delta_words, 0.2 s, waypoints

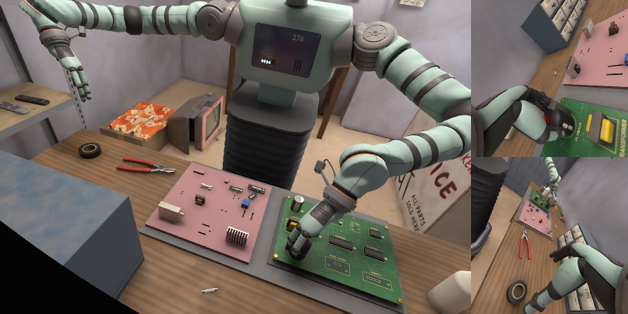R -401 324 649, 0 100 1, 66 0 -75, 81, tips 13 -10 103, 18 89 104, 3 90 105. L 192 455 295, 0 100 0, 76 0 65, 31, tips 12 -15 104, 22 -58 106, 4 -60 105. Camera 525, 7 62 78, 99 -11 0

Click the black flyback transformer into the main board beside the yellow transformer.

R down 1 tipaway 0t500500500m500500500 L up 1 close 14t501490499i499505499m500505499
